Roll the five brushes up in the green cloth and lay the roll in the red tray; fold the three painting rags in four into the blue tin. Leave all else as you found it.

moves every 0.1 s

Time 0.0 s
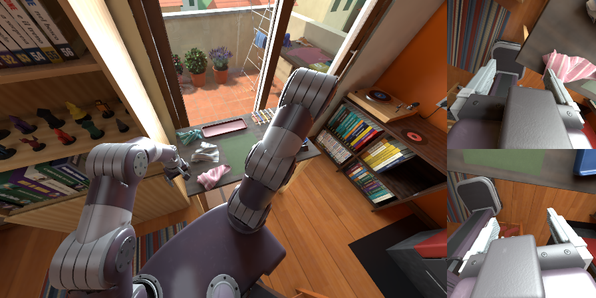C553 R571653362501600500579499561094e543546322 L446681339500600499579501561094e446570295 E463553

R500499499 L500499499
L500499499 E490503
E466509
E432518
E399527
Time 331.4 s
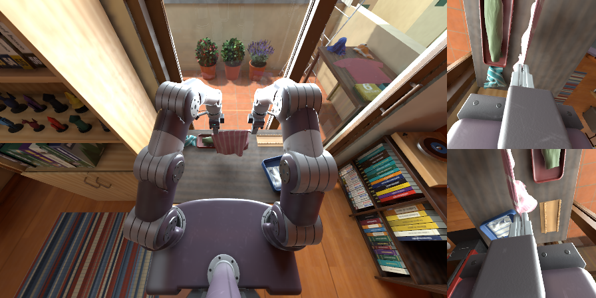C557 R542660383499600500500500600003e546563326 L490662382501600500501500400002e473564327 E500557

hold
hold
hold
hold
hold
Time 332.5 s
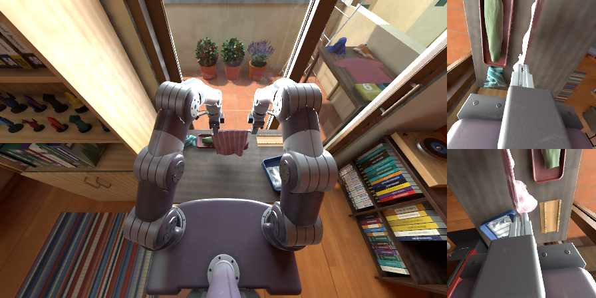C557 R542660383499600500500500600003e546563326 L490662382501600500501500400002e473564327 E500557

hold
hold
hold
hold
R501504502 L498505502
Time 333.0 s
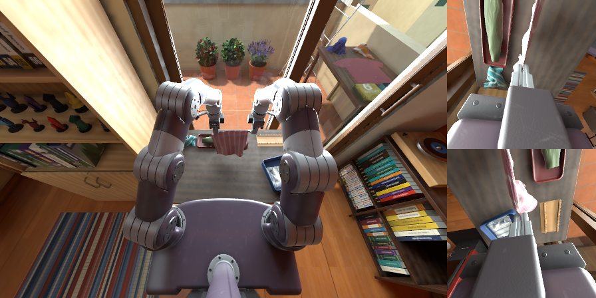C557 R542661383499600500500500600003e546563326 L490662382501600500501500400002e473564327 E500557

R500510505 L499511505
R500513506 L499514506
R499512504 L500514504
R499511497 L500512498
R500510491 L499511491
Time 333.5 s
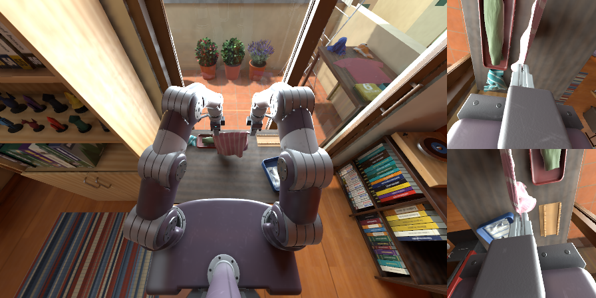C557 R541667384500600500500500600003e545568329 L491669384500600500501500400002e474569330 E500557

R500509487 L499510486
R500509485 L499510485
R500510485 L499510484
R500511483 L499511483
R500511481 L499512482
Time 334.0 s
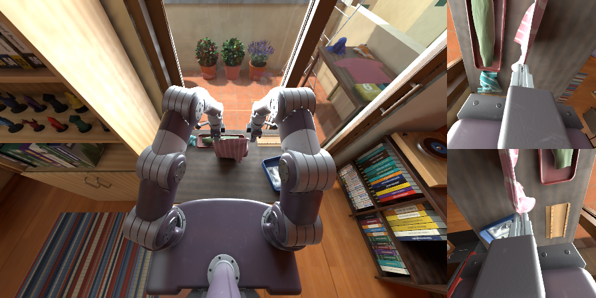C557 R541673377500600500500500600003e545567328 L491675377500600500501500400002e475568329 E500557

R500512479 L499513480
R500513478 L499513478
R500514478 L498515477
R500514477 L499514477
R500514477 L499515477
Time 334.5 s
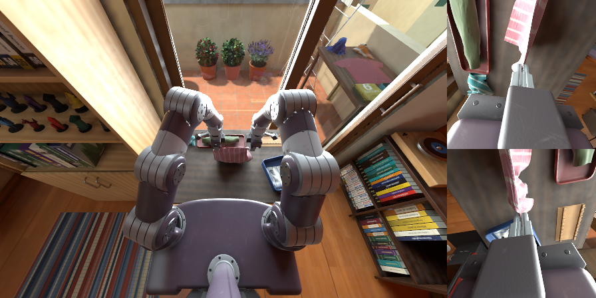C557 R541681367500600500500500600003e545567326 L491682366500600500501500400002e477568328 E500557

R500514477 L499514477
R500513478 L499514478
R500513479 L499514479
R500513479 L499514479
R500513480 L498513480
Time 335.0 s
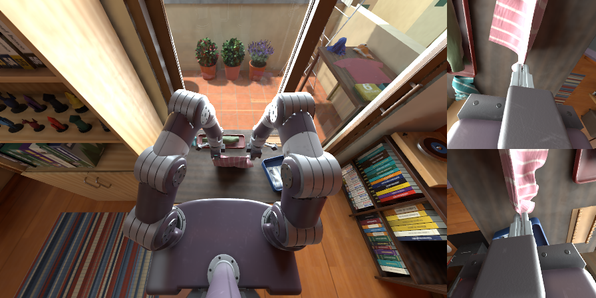C557 R541688357500600500500500600003e544569325 L491690356500600500501500400002e479569327 E500557

R500513480 L499513481
R501513480 L499513480
R501512481 L499513480
R500512480 L499513480
R500512480 L499513480
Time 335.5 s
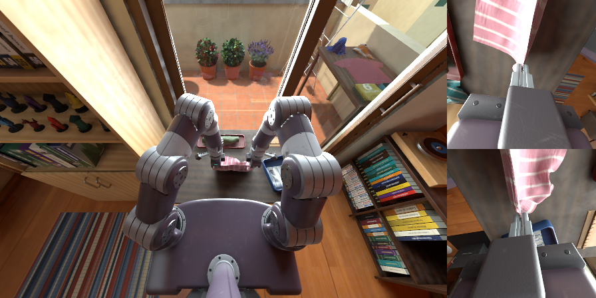C557 R541695347500600500500500600003e544572325 L491697347500600500501500400002e482572327 E500557

R500512481 L499512481
R500510484 L499511484
R500506488 L499508488
R500503493 L498504492
R500501496
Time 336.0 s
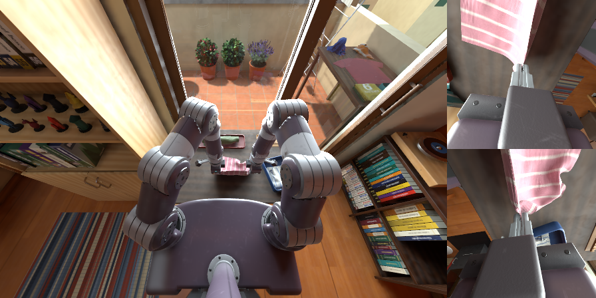C557 R542699342500600500500500600003e543574326 L491701341500600500501500400002e484575327 E500557

hold
hold
hold
R501503491 L500503491
R501507484 L500507484
R501509480e500507495 L501510480e509507502
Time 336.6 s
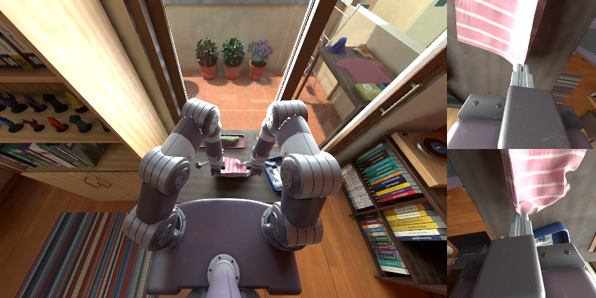C557 R542701339500600500500500600003e543575325 L491703338500600500501500400002e486576326 E500557

R501508480e500508495 L500509480e510507502
R501509481e500507498 L500509480e510508500
R501509481e500508502 L499510480e509509498
R501509480 L500509481
R501508480500500500500 L500509480
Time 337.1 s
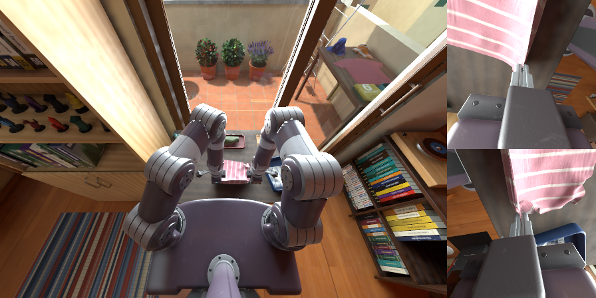C557 R542707330500600500500500600003e543580325 L492708329500600500501500400002e491581326 E500557

R502507481 L500508481
R502506481 L500507481
R501505481 L500505481
R501505482 L500505481
R501505482 L500506482
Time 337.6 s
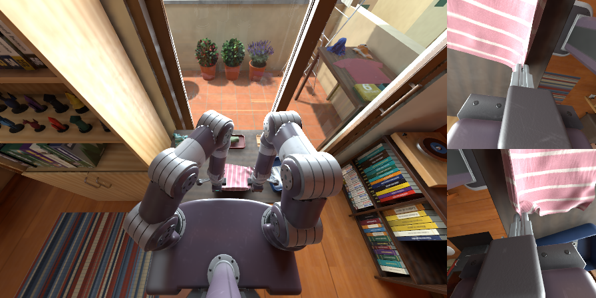C557 R543711321500600500500500600003e543584325 L493712320500600500501500400002e496585323 E500557

R501505482 L499506482
R501504483 L499505483
R501504485 L499504485
R500502489 L499503488
R500501493 L499502492
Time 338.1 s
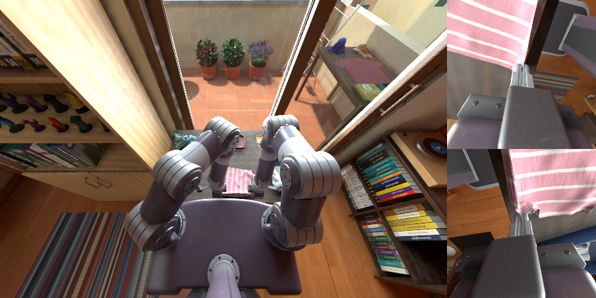C557 R544713314500600500500500600003e543587324 L493715313500600500501500400002e500588321 E500557

hold
hold
hold
hold
hold
R500493500500499500500 L499493502500501500500
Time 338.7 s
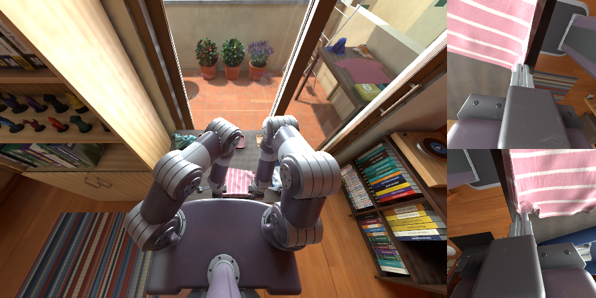C557 R544713313500600500500500600003e543588324 L493715313500600500501500400002e500588320 E500557

R501488502500498500500 L500487507
R501485504500497500500 L500485509500501500500
R501486504500496499500 L500487510500501501500
R501488506500496499500 L501489512500502501500
R502490509500495500500 L502490513
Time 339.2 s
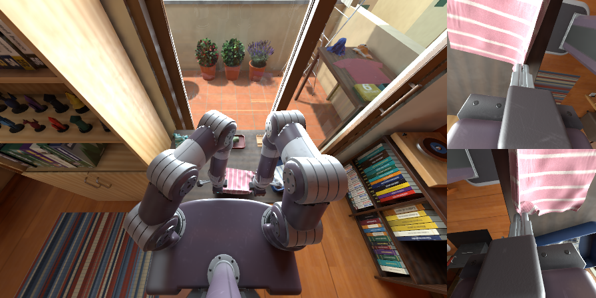C557 R544707316500600500493500600003e544581323 L494708319500600500498500400002e497581321 E500557

R502491511500494500500 L501491514500502500500
R502492511500494500500 L501492515
R502493512500493500500 L501493515
R502494512500493500500 L502495515500502501500
R502496513500493500500 L502497516
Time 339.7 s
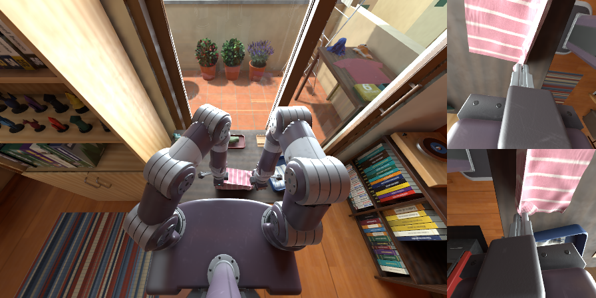C557 R545703323500600500482500598003e546577322 L496705327500600500495500400002e493578322 E500557

R502499515500492500500 L502500516500502500500
R503502516500492499500 L502502518
R503503516500492499500 L501503518501502500500
R502503516500492500500 L501504517
R502504515501492500500 L501505517
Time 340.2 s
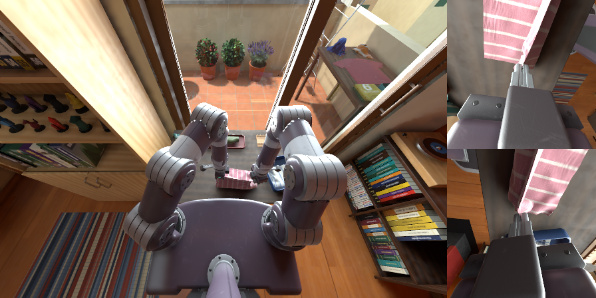C557 R547705332500600500468500595003e547578324 L497706336500600500493500400002e491579326 E500557

R503506514501492500500e502506520 L501507516500501501500e495511502
R502507514500493500500e502508524 L501508516e496513502
R502509513500493500500e502510518 L500509515500501500500e497513505
R502510513500493500500e502511513 L500510514500501500500e498512508
R502510512500493500500e502511512 L500510513501501500500e498514507
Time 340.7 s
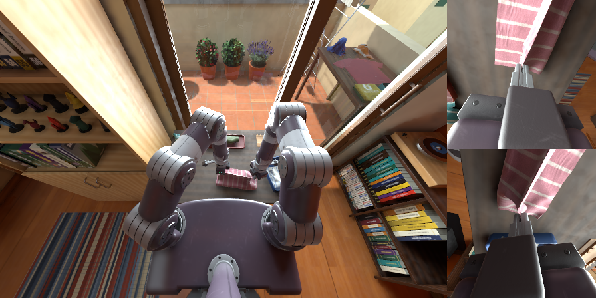C557 R548710339500600500457500590003e548582333 L498711344500600499491499400002e490585328 E500557

R502509511500494500500 L500510512
R502509509501495500500 L500510511501501501500
R502509508501495500500 L499510509
R502509507500495500500 L498510507
R501509506500496499500e501511507 L498509507
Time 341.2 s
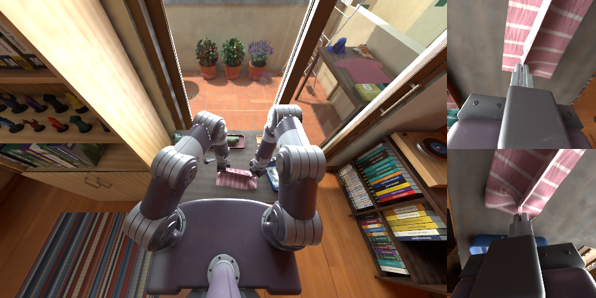C557 R549715344500600500450500586003e549588336 L499716350500600500490500400002e489592331 E500557

R501508505500497500500e501511506 L499509506500501500500
R501508505500497500500e501509505 L499509505
R501508503 L498510503
R501508500 L498509502
R500508499500499500500 L498509500
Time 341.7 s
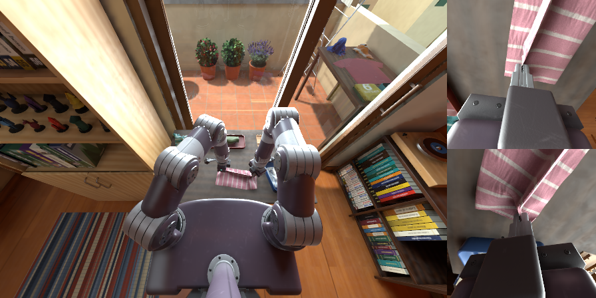C557 R549720346499600500447499585003e549593339 L499721352500600500489500401002e489597332 E500557

R500507499 L498508499
R500504499 L497505499
R501501498 L497502499
hold
hold
R500500498 L498502498
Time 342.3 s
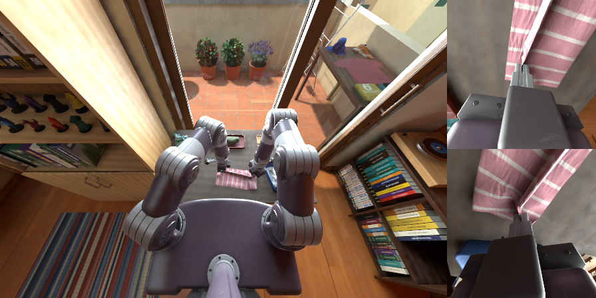C557 R549722346499600500447499585003e549595340 L499723352500600500489500401002e489599333 E500557

R500502498 L497503498
R500503498 L497504498
R501502498 L497504498
hold
hold
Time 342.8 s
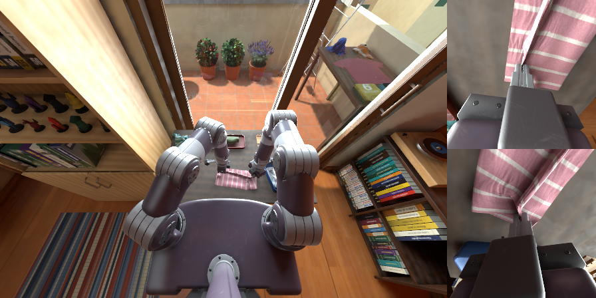C557 R549723346499600500447499585003e549596340 L499724352500600500489500401002e489600333 E500557

hold
R498500502500499499513 L498501502500500501514
R497500504 L498501505
R498499503 L498501504
hold
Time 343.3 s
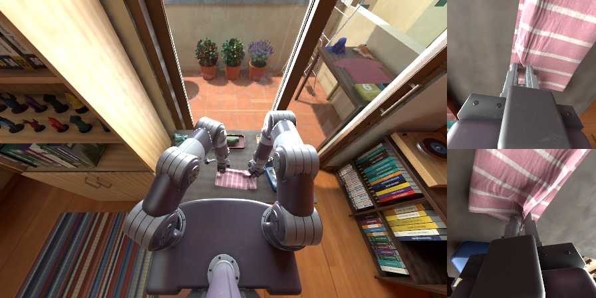C557 R548723347500600500446500584016e548597339 L499724353500600499489499401016e489601333 E500557

hold
R499499499
hold
hold
R498499502500500500514 L500500503501500500514
